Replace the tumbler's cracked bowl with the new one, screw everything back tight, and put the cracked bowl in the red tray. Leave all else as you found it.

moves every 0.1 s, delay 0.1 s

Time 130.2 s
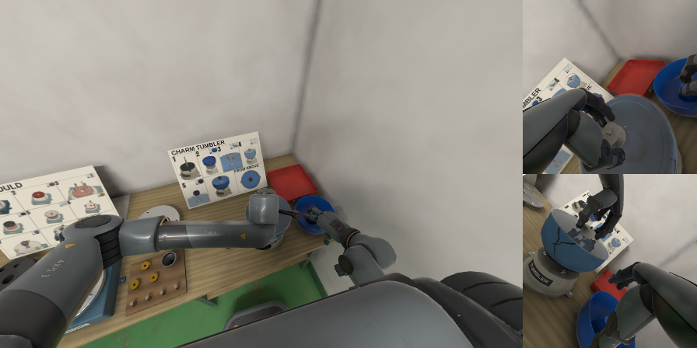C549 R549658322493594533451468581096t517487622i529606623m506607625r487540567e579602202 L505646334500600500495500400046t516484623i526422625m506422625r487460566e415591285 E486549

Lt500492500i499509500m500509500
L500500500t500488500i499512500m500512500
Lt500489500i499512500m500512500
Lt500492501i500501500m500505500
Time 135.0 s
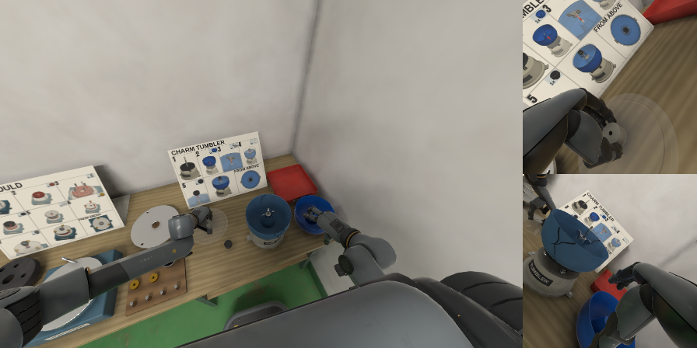C549 R549658322493594533451468581096t517487622i529606623m506607625r487540567e579602202 L436688343500600500494500400030t516477623i526430625m506432624r486457556e388598253 E486549

Lt500502500i500498500m500498500
Lt500502500i500498500m500497500
Lt500505500i501493500m500493500r500501502
Lt500506500i501492500m500491500r500501505
Li501495499r500502507
Lr500502506
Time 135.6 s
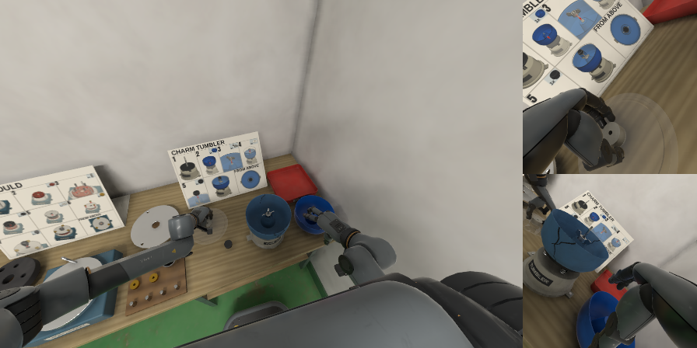C549 R549658322493594533451468581096t517487622i529606623m506607625r487540567e579602202 L436689342500600500494500400041t516482623i526423625m506425624r487458558e388598253 E486549

Lr500501505
hold
L500498500t501503500i500498500m500498500r500500502
L500488500t501508500i501492500m500492500
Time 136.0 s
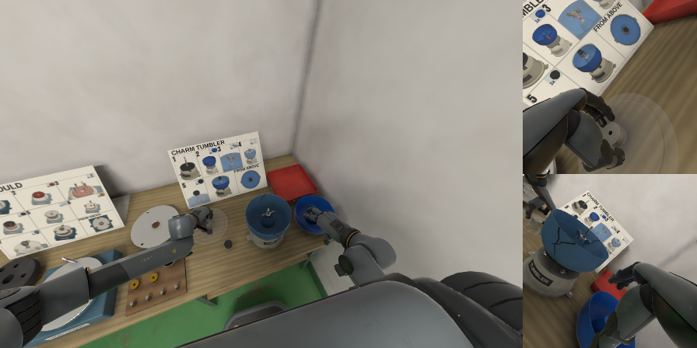C549 R549658322493594533451468581096t517487622i529606623m506607625r487540567e579602202 L437689342500600500494500400046t516484623i526422624m506422624r487460565e388598253 E486549

L500474500t500513500i501487500m500487500r500500501
L500461500t500517500i502484500m500483500
L500452500t500518500i502483500m500483500e482471502
L500448501t500516498i501486499m500484500e482467503
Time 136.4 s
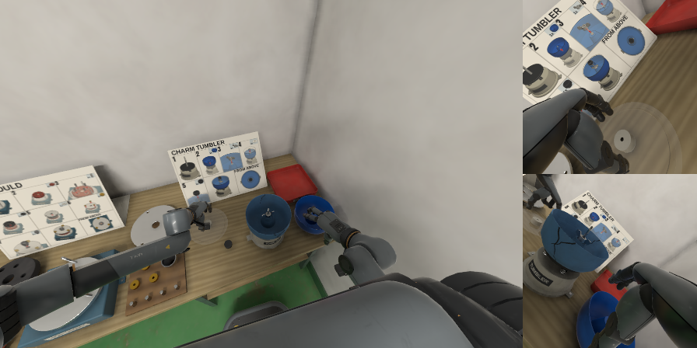C549 R549658322493594533451468581096t517487622i529606623m506607625r487540567e579602202 L437676342500600500495500400078t517500624i528406625m506406625r487460566e384592253 E486549

L501447501
L501447500i500496499
L501446500
L505447500501500500500
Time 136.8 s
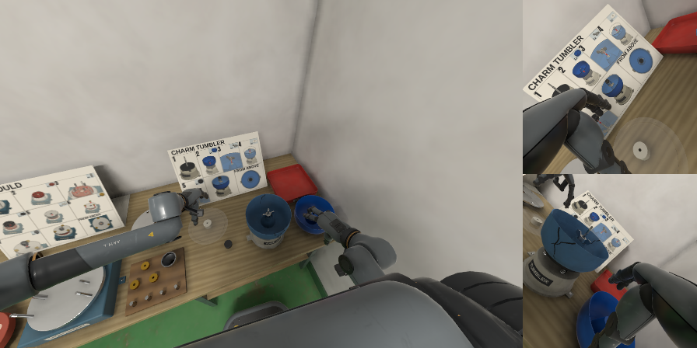C549 R549657322493594533451468581096t517487622i529606623m506607625r487540567e579602202 L437653342500600501495501400096t516513622i529394623m506393625r487460567e378579253 E486549

L511449500503500499500e494477501
L523457500506500498500e498487504
L535466500509500498500
L545479499512500498500
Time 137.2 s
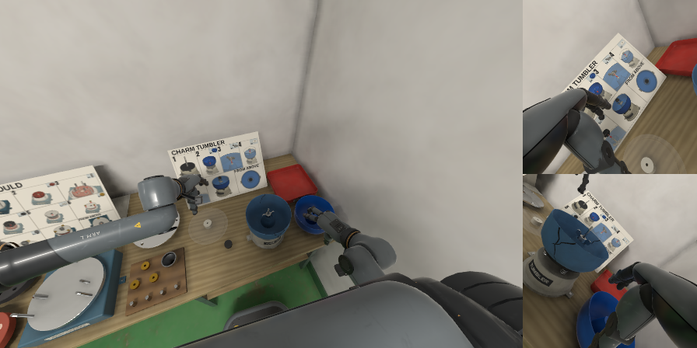C549 R549657322493594533451468581096t517487622i529606623m506607625r487540567e579602202 L442635342501600506495506400096t516513622i529394623m506393625r487460567e375570253 E486549

L551490498514500497500
L553496498513500497500e521533517
L554499498510500498500e526531522
L553501500507501500500e531528526
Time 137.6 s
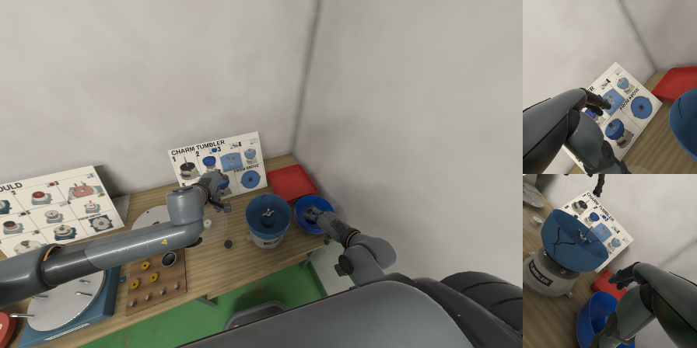C549 R549657322493594533451468581096t517487622i529606623m506607625r487540567e579602202 L465628342505596526496526404096t516513622i529394623m506393625r487460567e381581259 E486549

L554503500504500501500e536525529
L554503501501500501500e540520532
L554503500499500502500e544515532
L551504500497500503500e545512528
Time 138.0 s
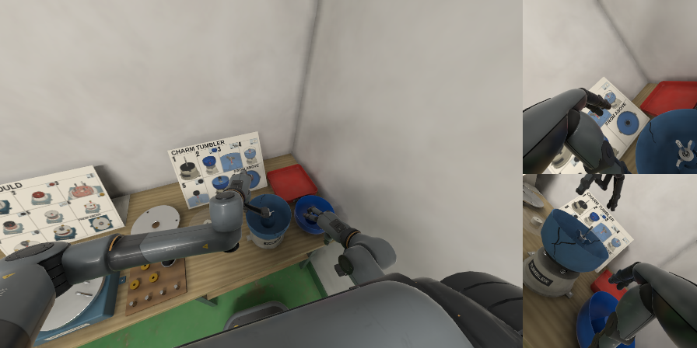C549 R549657322493594533451468581096t517487622i529606623m506607625r487540567e579602202 L488629342505595530495530405096t516513622i529394623m506393625r487460567e396592271 E486549

L546505500497500502500e543509523
L531511500498500501500e529507512
L514515500e514506503
L503511500
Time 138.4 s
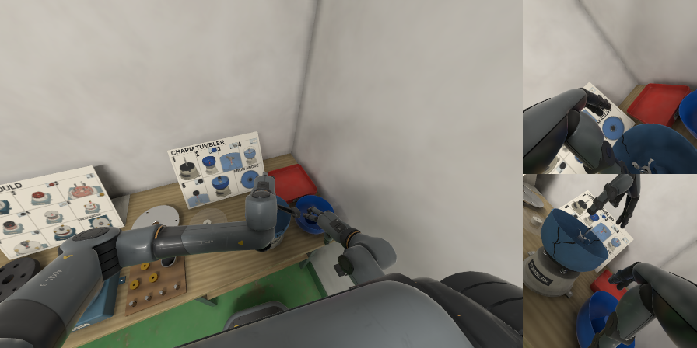C549 R549658322493594533451468581096t517487622i529606623m506607625r487540567e579603202 L504633342501596527495527404096t516513622i529394623m506393625r487460567e413596280 E486549

hold
L499500499500500500500
hold
hold
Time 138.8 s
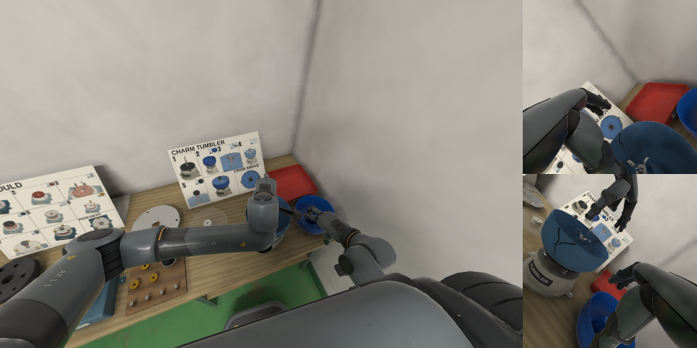C549 R549657322493594533451468581096t517487622i529606623m506607625r487540567e580602202 L505635342501596527495527404096t516513622i529394623m506393625r487460567e415597280 E486549

hold
hold
hold
hold
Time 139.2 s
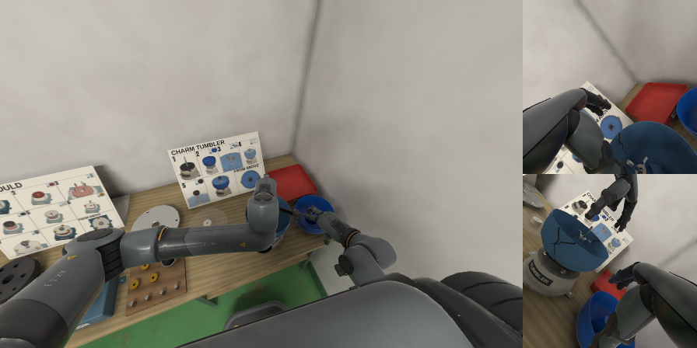C549 R549657322493594533451468581096t517487622i529606623m506607625r487540567e579602202 L505635342501596527495527404096t516513622i529394623m506393625r487460567e415597280 E486549

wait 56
L499501501
L492504504
L486508509
L486512516
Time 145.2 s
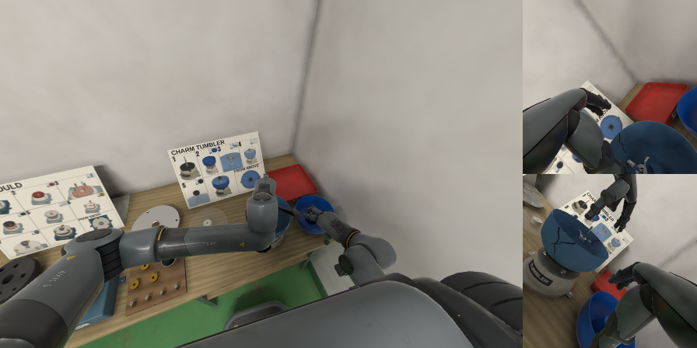C549 R549657322493594533451468581096t517487622i529606623m506607625r487540567e579602202 L503636343501596527495527404096t516513622i529394623m506393625r487460567e413597280 E486549

L490515522
L498519522e506499503
L505521518e511501504
L505521509e509504501
